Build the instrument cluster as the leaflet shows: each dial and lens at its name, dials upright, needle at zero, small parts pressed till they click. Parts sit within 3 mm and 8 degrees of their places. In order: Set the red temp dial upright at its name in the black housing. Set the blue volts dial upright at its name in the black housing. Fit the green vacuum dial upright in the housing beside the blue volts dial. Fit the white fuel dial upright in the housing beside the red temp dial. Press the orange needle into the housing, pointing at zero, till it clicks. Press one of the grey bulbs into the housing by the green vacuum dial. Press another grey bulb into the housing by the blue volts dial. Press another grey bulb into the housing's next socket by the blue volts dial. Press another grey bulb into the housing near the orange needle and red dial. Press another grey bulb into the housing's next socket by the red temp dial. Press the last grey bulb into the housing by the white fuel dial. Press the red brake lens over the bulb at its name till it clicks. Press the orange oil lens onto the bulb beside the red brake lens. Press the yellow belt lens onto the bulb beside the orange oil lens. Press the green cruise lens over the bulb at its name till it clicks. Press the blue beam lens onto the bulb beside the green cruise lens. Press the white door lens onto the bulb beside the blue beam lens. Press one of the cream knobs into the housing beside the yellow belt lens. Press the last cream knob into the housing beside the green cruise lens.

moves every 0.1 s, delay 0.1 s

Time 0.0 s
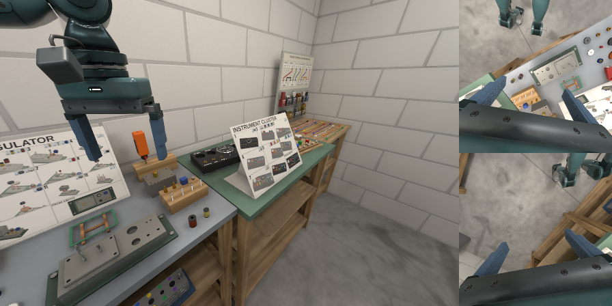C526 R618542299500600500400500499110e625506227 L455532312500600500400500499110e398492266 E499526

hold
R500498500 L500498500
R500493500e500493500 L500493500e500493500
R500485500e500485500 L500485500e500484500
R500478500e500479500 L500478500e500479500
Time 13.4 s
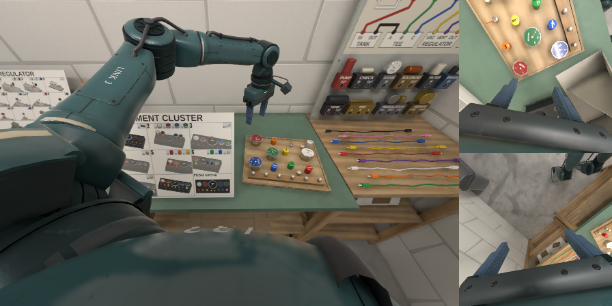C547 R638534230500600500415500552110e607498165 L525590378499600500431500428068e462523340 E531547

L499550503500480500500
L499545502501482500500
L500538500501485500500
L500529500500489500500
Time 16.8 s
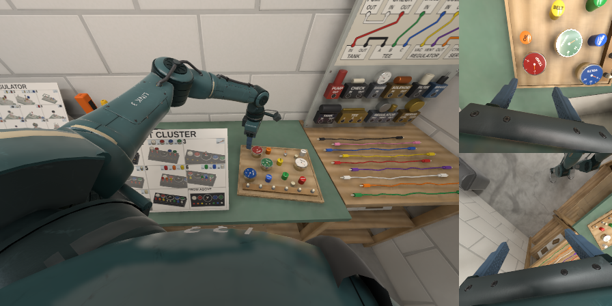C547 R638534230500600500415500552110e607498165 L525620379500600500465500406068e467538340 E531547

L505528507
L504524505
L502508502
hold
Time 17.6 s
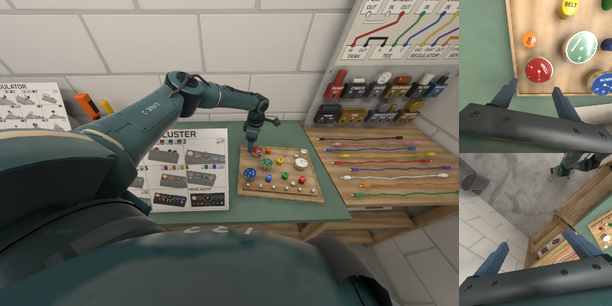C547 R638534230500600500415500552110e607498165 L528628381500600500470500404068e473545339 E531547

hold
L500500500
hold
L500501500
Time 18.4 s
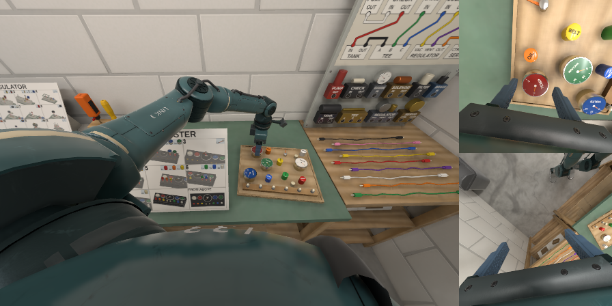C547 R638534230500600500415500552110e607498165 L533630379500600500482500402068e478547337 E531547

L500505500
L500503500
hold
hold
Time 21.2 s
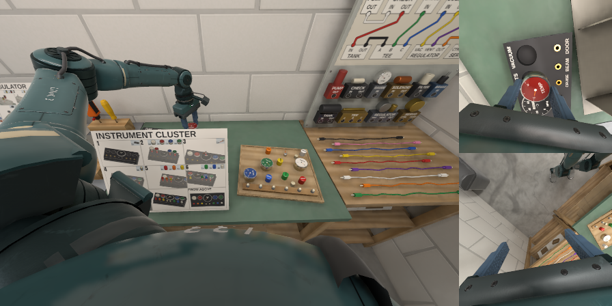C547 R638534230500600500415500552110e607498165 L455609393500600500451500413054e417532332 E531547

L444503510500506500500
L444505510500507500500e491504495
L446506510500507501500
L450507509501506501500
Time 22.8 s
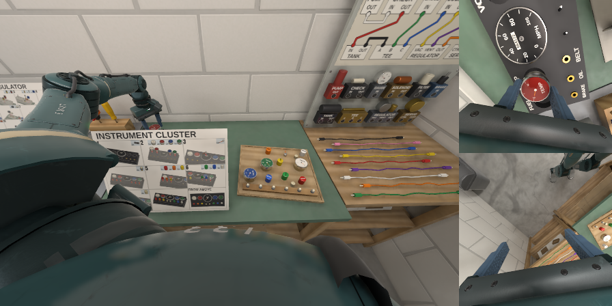C547 R638534230500600500415500552110e607498165 L411620402501600500435501424054e415543331 E531547

L500511500
L500506500
hold
hold
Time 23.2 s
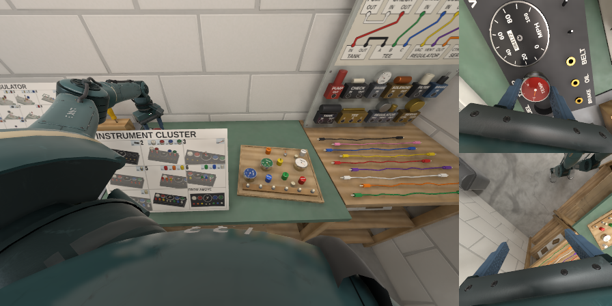C547 R638534230500600500415500552110e607498165 L411625402502600500435501424054e418546332 E531547

hold
L500503500
L500507500
L500509500
L500507500
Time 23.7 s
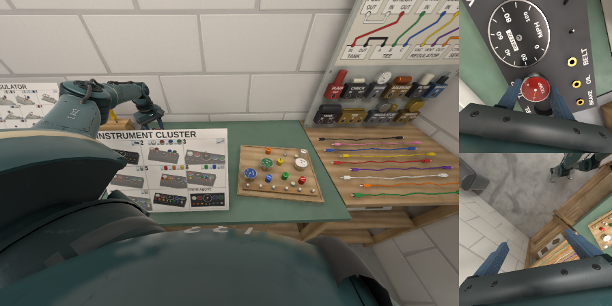C547 R638534230500600500415500552110e607498165 L411627402502600500435501424054e418547332 E531547

L500504500
L500502500500500500510
L500501500500500500509
hold
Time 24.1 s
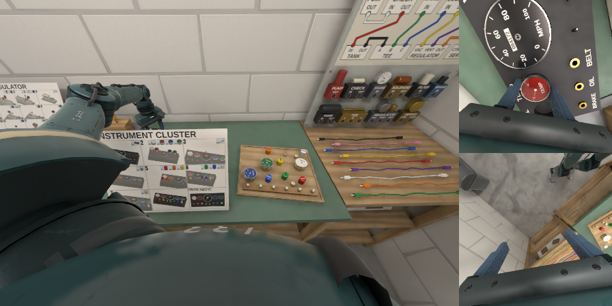C547 R638534230500600500415500552110e607498165 L411629402502600500435501424056e420549332 E531547

hold
L500498500
L500488500
L500478500
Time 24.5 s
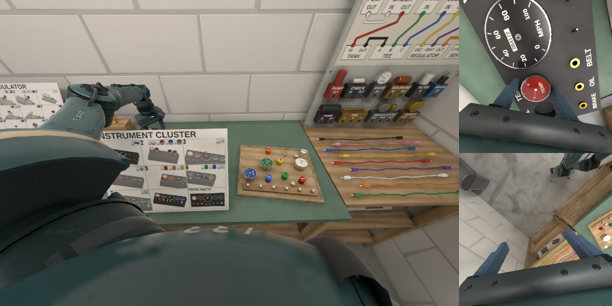C547 R638534230500600500415500552110e607498165 L411628402502600499435501424063e420549332 E531547

L500483500
hold
L500500500
hold
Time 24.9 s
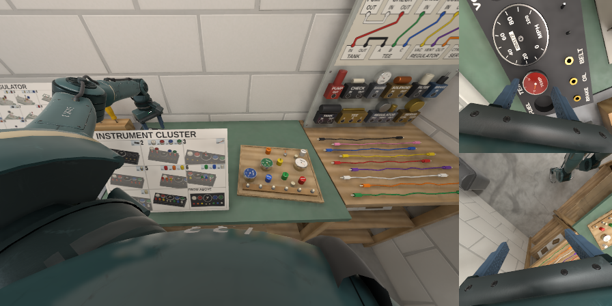C547 R638534230500600500415500552110e607498165 L411623402502600500435501424063e417545331 E531547

hold
hold
B502496504
B506490510
B510483517
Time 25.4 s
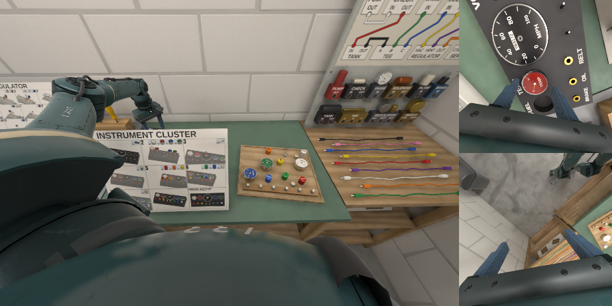C547 R638534230500600500415500552110e606498165 L411623402502600500435501424063e417545332 E531547

B514476523
B517471529
B519468532
B520467534
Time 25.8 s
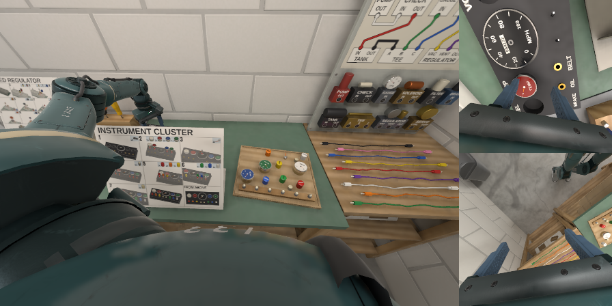C547 R638534230500600500415500552110e604498164 L411623402502600500435501424063e416545333 E531547

B520467534
B519468532
B517472528
B514477524
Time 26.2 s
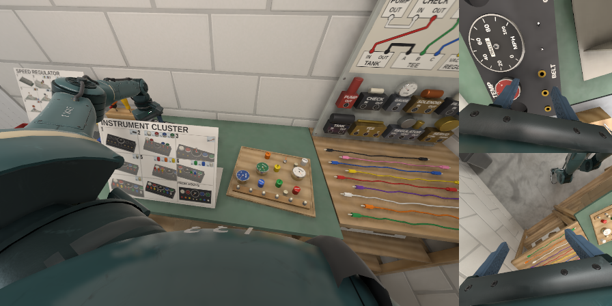C547 R638535230500600500415500552110e604498164 L411623402502600500435501424063e416545332 E531547

B510483518
B506490511
hold
hold
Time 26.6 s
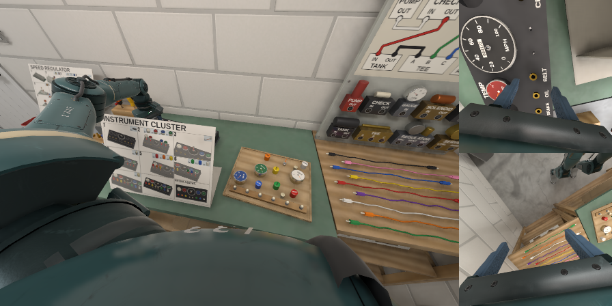C547 R638535230500600500415500552110e606498165 L411623402502600500435501424063e416545331 E531547

hold
hold
hold
hold
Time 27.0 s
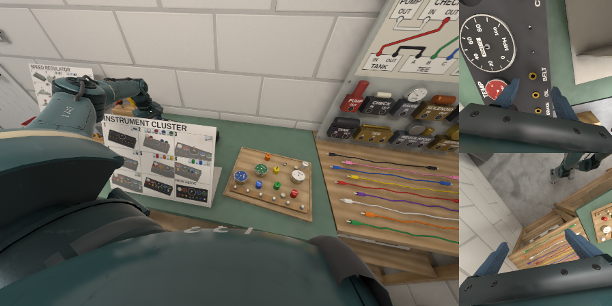C547 R638534230500600500415500552110e607498165 L411623402502600500435501424063e417545331 E531547

hold
L514498505500504500505
L530496511500507500500
L544495514500510500500
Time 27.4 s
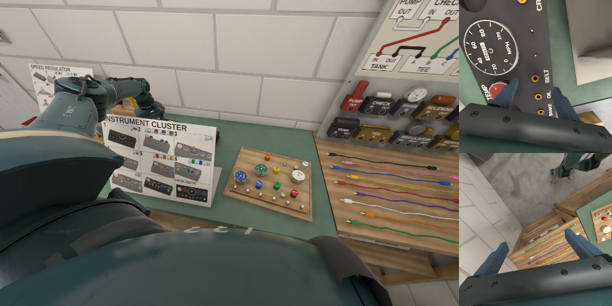C547 R638534230500600500415500552110e607498165 L415622404502600500432501426068e418545332 E531547

L550497512500511500500
L554498510500512500500
L554499507500512500500
L554499503500512500500
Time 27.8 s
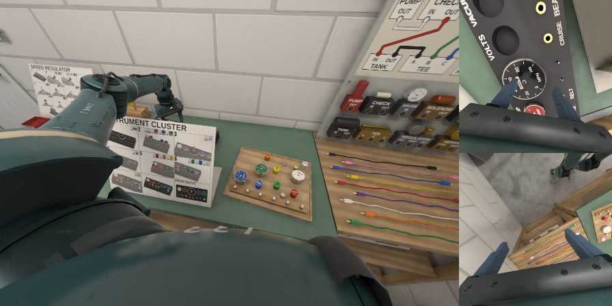C547 R638534230500600500415500552110e607498165 L436621408501600499421501438068e428545336 E531547

L555499499500512500500e519493505
L555499494501513500500
L554499490500513499500
L551500485500512499500
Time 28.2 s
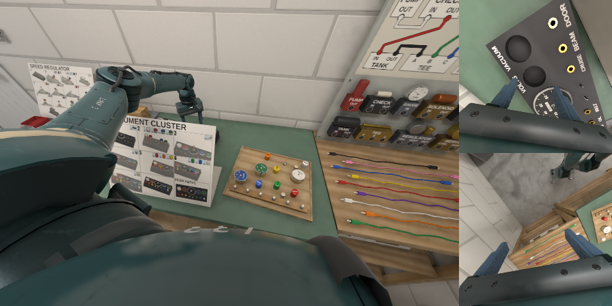C547 R638534230500600500415500552110e606498165 L459619407501600500411501454068e436542339 E531547

L551501481500512500500
L549501476500512500500e509490502
L547501471500512499500
L544501467500512499500
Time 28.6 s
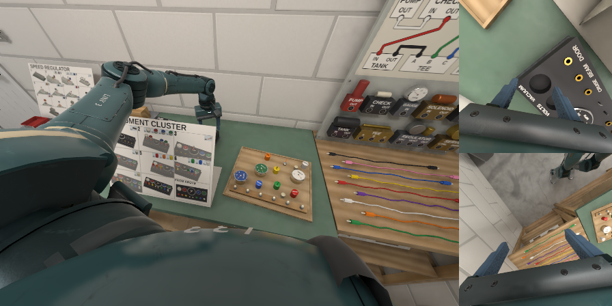C547 R638534230500600500415500552110e607498165 L480620398501600500404501471068e440540340 E531547

L539502463500512500500
L536501460500512500500
L533502457499512500500e504493500
L530503454499512500500e506493501
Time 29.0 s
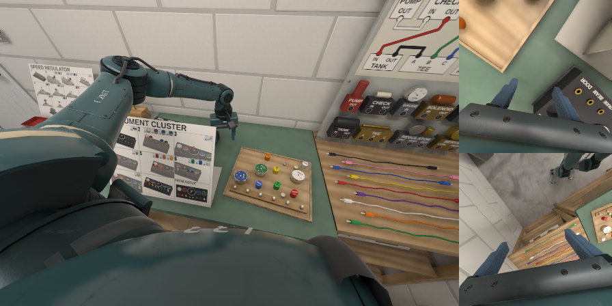C547 R638534230500600500415500552110e607498165 L497621382501600500401501488068e441537340 E531547

L527504452500512500500e503494500
L522505450500512499500e502495500
L518506449499512499500
L514506451499512500500
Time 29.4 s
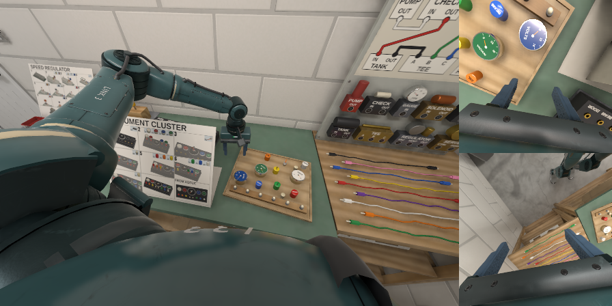C547 R638534230500600500415500552110e607498165 L507623362501600500400501506068e443534341 E531547

L512508455499511500500
L508510464499508500500
L504511474500506500500
L501507487500504500500
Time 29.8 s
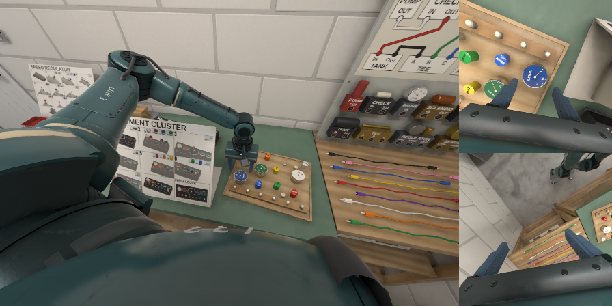C547 R638534230500600500415500552110e607498165 L512626344501600500402501520068e446535341 E531547

L500503495
hold
hold
L500507501
L500514501e506505501
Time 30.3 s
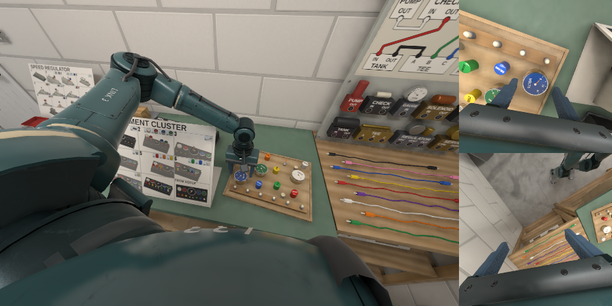C547 R638534230500600500415500552110e607498165 L512628342501600500403501523068e447536341 E531547

L500514501
L501510501
L500506500
L500503500500500500460
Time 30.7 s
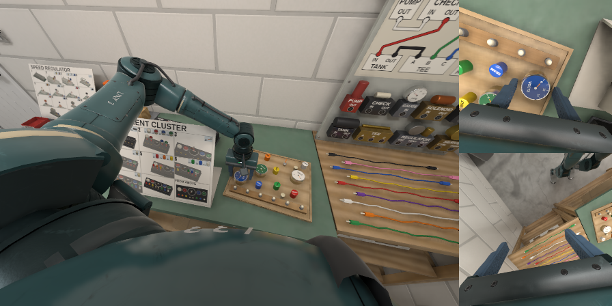C547 R638535230500600500415500552110e607499165 L512633343501600499403501523068e448538341 E531547

L500501500500500500460
L500500500500500500460
L500500500500500500460
L500496500500500500490
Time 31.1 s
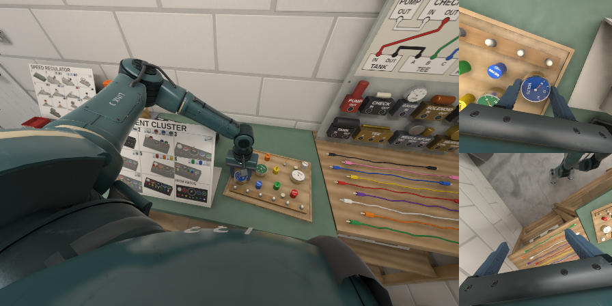C547 R638535230500600500415500552110e607499165 L512634343501600499403501523055e449539341 E531547

L500480500500500500490
L501463502500501500490
L504460510500506500500
L507469521500513500500e500484499
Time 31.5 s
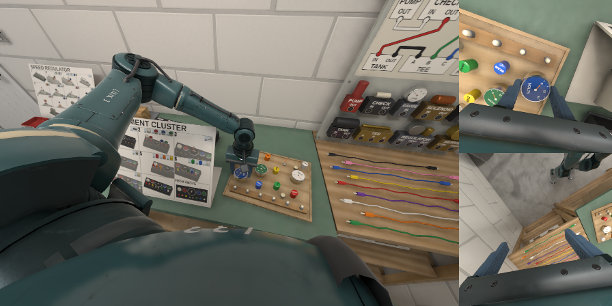C547 R638535230500600500415500552110e607499165 L512626343501600499403501523054e446535341 E531547

L511478535500518500500
L512483546500522500500
L510486552501523500500
L506489553501523499500
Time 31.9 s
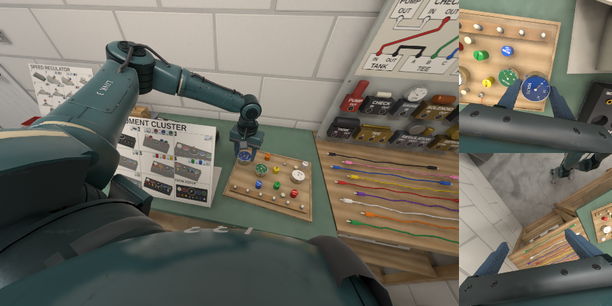C547 R638534230500600500415500552110e607498165 L516615356500600499411501546054e449531341 E531547

L501491554501524499500e516506501
L496493555501524500500e518507500
L488495554501523500500e517509500
L482496551501523500500
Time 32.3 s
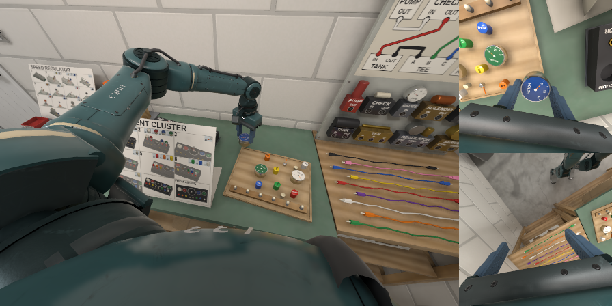C547 R638534230500600500415500552110e607498165 L517611379501600499432502573054e456534341 E531547

L473497547501524500500
L465498542501524500500
L458500534501523500500
L453502528501523501500
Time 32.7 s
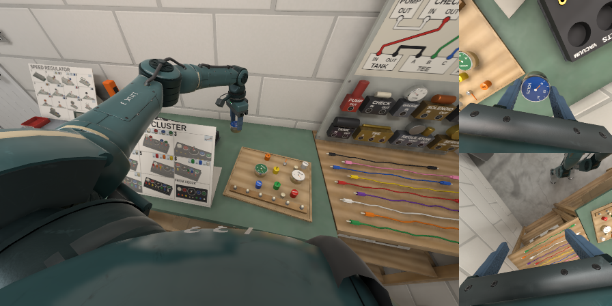C547 R638534230500600500415500552110e607498165 L506610399501600499461502592054e461540341 E531547

L449503521501524501500
L447504514501524500500e474500502
L446505508500523500500
L446506503500523500500
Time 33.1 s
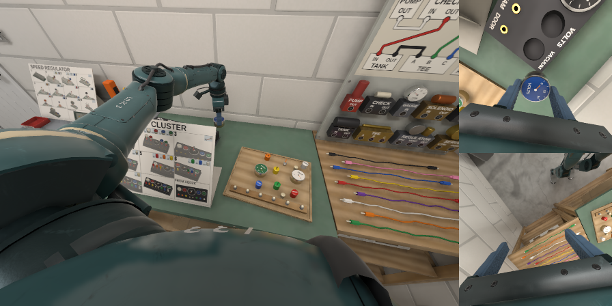C547 R638534230500600500415500552110e607498165 L486611408501600499494501600054e454542341 E531547

L451509498500522500500
L455511496500520500500
L466513496500516500500
L477513496500512500500
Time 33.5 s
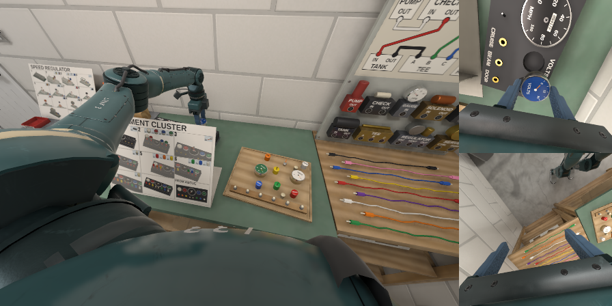C547 R638534230500600500415500552110e607499165 L464615408501600499525500597054e439543340 E531547

L488509497500507501500
hold
hold
L501499500500500500500
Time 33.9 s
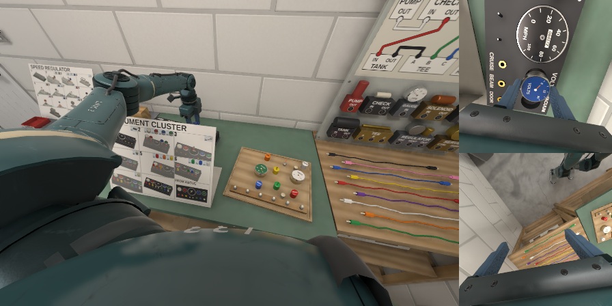C547 R638534230500600500415500552110e607498165 L458619407500600499536501593054e434544338 E531547

L500500501
L500506501
L501513501
L501514500
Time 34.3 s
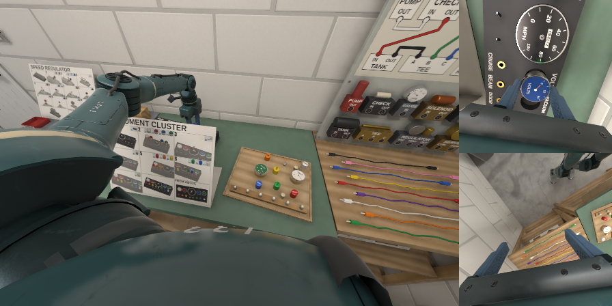C547 R638534230500600500415500552110e607498165 L458621407501600499536500593054e435545339 E531547

L500511500
L499506500
hold
hold
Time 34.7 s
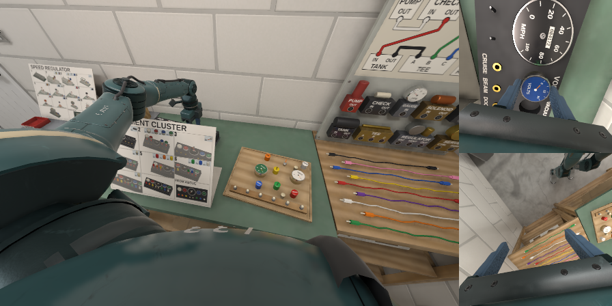C547 R638534230500600500415500552110e607498165 L458625407500600499536501593054e437548339 E531547

hold
L500504500
L500508500
L501508500
L500506500
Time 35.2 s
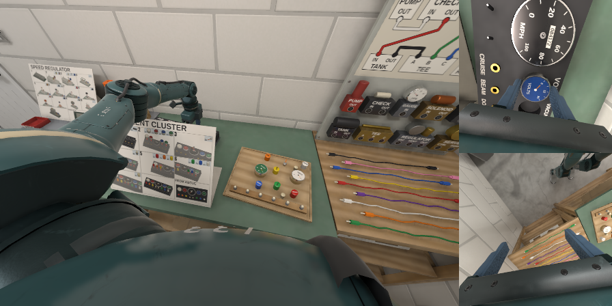C547 R638534230500600500415500552110e607498165 L458627407500600499536501593054e438549339 E531547

L500504500
L500503500500500500510
L500501500500500500508
hold
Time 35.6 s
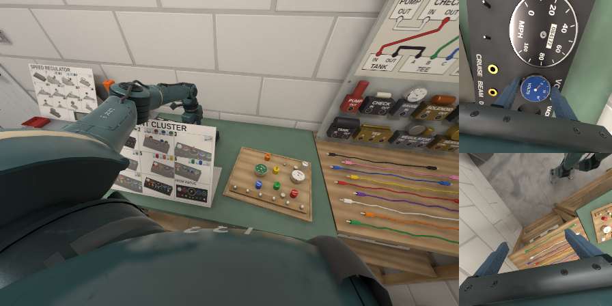C547 R638534230500600500415500552110e607498165 L458629407500600499536501593063e439550339 E531547

hold
L500498500
L500488500e495489500
L503477499500499500500e491481500
L513477497500491500500
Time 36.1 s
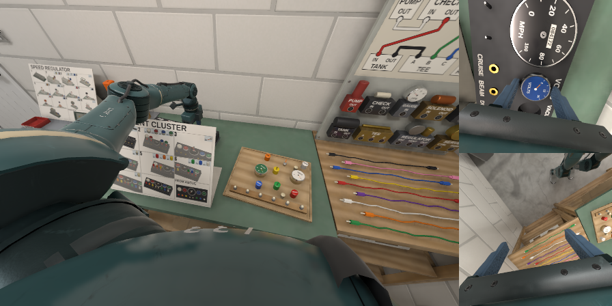C547 R638535230500600500415500552110e607498165 L458627407500600499536501593062e438549339 E531547

L526484494500482500505
L539491490500476500500
L547494486500472500500
L549496481500469500500
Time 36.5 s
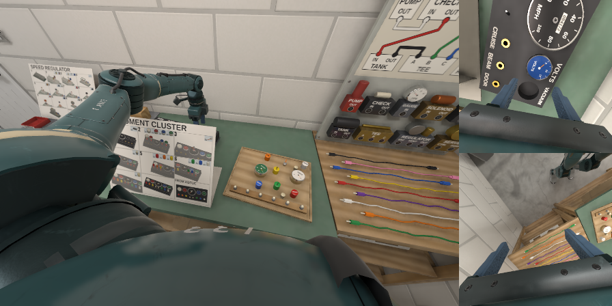C547 R638534230500600500415500552110e607498165 L468619405500600500515500599067e438543339 E531547

L548497479500468500500e514491503
L547498477500469499500
L546499475500469499500
L545500472499469500500
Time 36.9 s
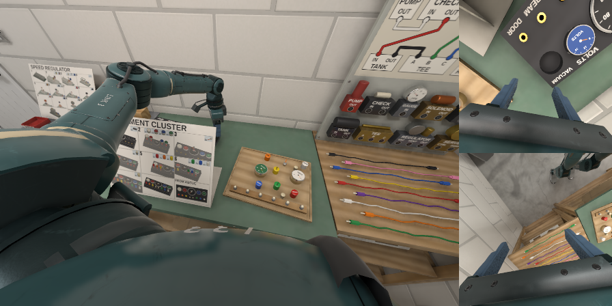C547 R638534230500600500415500552110e607498165 L488618396501600500470500596067e443540341 E531547

L544500470499468500500
L542501469500468500500e518493502
L540502467500469500500e518493501
L538503465500469500500e519495500
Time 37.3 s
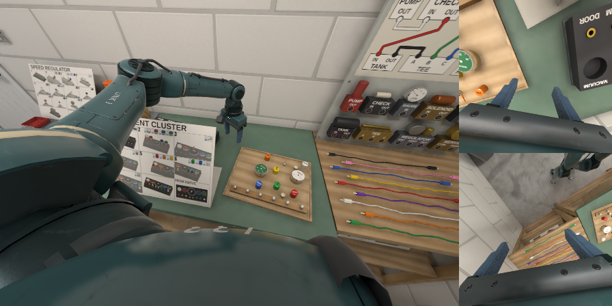C547 R638534230500600500415500552110e607498165 L507618384500600500431500572067e450538341 E531547

L537504464500469500500e518497499
L535506462499469499500e520497499
L533508461499469499500
L529510461500470500500
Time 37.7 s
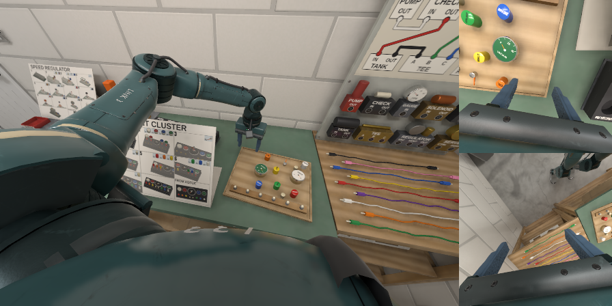C547 R638534230500600500415500552110e607498165 L523620368501600500406501535067e459536341 E531547

L525512464500473500500
L517515473500477500500
L510517483500483500500
L504512491499490500500
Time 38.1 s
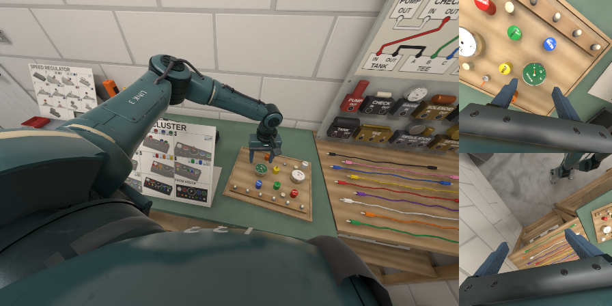C547 R638534230500600500415500552110e607498165 L533624354500600500400500497067e467537341 E531547

hold
hold
hold
L500507501
